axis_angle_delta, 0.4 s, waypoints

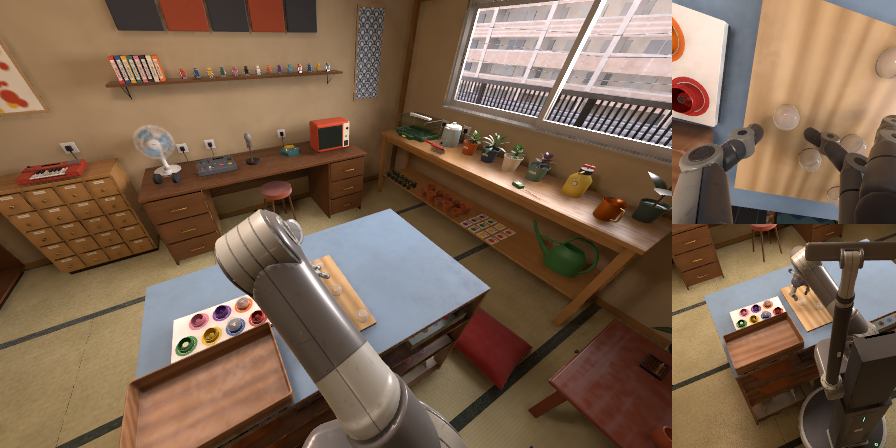R 622 134 89, 0 -2 -100, 42 -91 2, 54, tips 0 -40 176, 30 123 158, 0 37 178, -30 124 157. Base. Camera 25 136 853, 77 -20 -61, -25 -97 0

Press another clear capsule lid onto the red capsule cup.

position: 0.0 -0.1 -0.7; rotation: -0.52 -0.67 -0.52 0.3; gripper: 5.4; thumb: 0.0 0.0 0.0; index: 0.0 0.2 -0.2; middle: 0.0 0.0 0.0; ring: 0.0 0.0 0.0
base: 0.0 0.0 0.0
